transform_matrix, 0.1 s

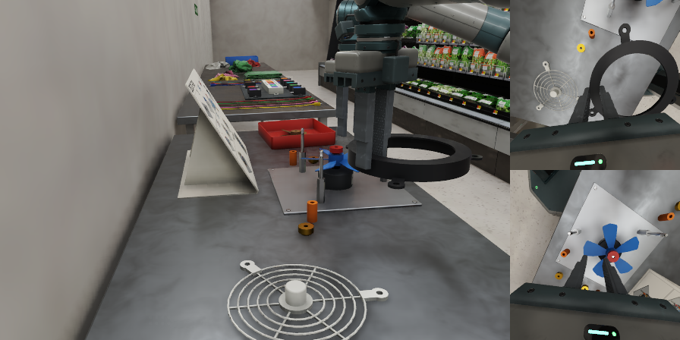R 543 -52 954, 1 0 -100, 72 70 0, 38. L 483 304 991, 1 0 -100, -65 -76 -1, 23. Camera 469 959 1189, 29 -90 -32, -96 -29 -3
right matrix: -0.697 0.717 0.006 0.543 0.717 0.697 -0.001 -0.052 -0.005 0.004 -1.000 0.954; gripper: 0.038
left matrix: 0.757 -0.653 0.006 0.483 -0.654 -0.757 0.004 0.304 0.002 -0.007 -1.000 0.991; gripper: 0.023

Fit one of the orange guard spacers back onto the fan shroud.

right matrix: -0.841 0.541 0.002 0.502 0.541 0.841 -0.002 -0.112 -0.003 -0.001 -1.000 0.935
left matrix: 0.757 -0.653 0.005 0.483 -0.653 -0.757 0.003 0.303 0.001 -0.006 -1.000 0.992; gripper: 0.000
